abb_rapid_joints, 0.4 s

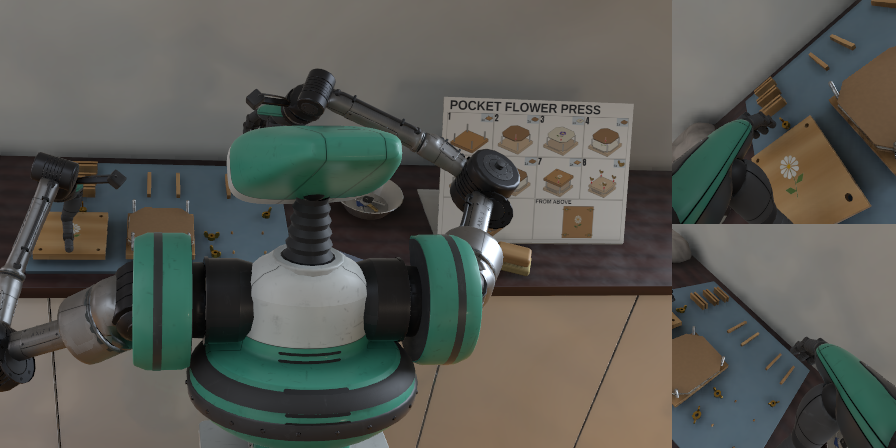R joints 110 31 -73 103 70 -81 58, 563 15 211, -2 14 -99, 96 27 1, 96, tips 15 -27 114, 21 121 114, 4 121 116, -12 122 112, -29 118 91. L joints 29 52 2 114 48 -83 17, 551 365 49, 0 1 -100, -100 0 0, 96, tips 15 32 111, 21 -125 112, 4 -125 113, -12 -125 109, -29 -121 88. Torso joints 127. Base. Camera -917 218 1184, 78 -19 -60, -15 -98 12
T_ROB_R: MoveAbsJ [110.4,30.6,-73.0,102.7,69.8,-80.6,58.4], vmax, fine, tool0;
T_ROB_R: g_MoveTo 96.0;
T_ROB_R: Set_thumb [15.2,-27.2,114.0];
T_ROB_R: Set_index [21.2,121.1,114.2];
T_ROB_R: Set_middle [3.9,121.1,116.0];
T_ROB_R: Set_ring [-12.4,122.1,111.7];
T_ROB_R: Set_little [-28.7,118.3,91.1];
T_ROB_L: MoveAbsJ [29.1,52.4,2.5,113.8,47.7,-83.0,16.9], vmax, fine, tool0;
T_ROB_L: g_MoveTo 96.0;
T_ROB_L: Set_thumb [15.1,31.6,111.1];
T_ROB_L: Set_index [21.4,-124.7,111.8];
T_ROB_L: Set_middle [4.0,-124.8,112.9];
T_ROB_L: Set_ring [-12.1,-125.3,109.2];
T_ROB_L: Set_little [-29.3,-120.9,88.3];
Set_torso [127.4];
Set_base [0.0,0.0,0.0];

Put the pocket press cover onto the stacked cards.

T_ROB_R: Set_thumb [14.4,-27.6,113.6];
T_ROB_R: Set_index [21.2,121.7,113.8];
T_ROB_R: Set_middle [3.9,120.8,115.4];
T_ROB_R: Set_ring [-12.5,122.1,111.5];
T_ROB_R: Set_little [-28.4,117.5,91.9];
T_ROB_L: MoveAbsJ [25.5,51.6,3.1,113.2,46.3,-79.7,16.0], vmax, fine, tool0;
T_ROB_L: Set_thumb [15.1,31.1,111.6];
T_ROB_L: Set_index [21.4,-124.2,112.3];
T_ROB_L: Set_middle [4.0,-124.4,113.3];
T_ROB_L: Set_ring [-12.0,-124.9,109.6];
T_ROB_L: Set_little [-29.4,-120.6,88.6];
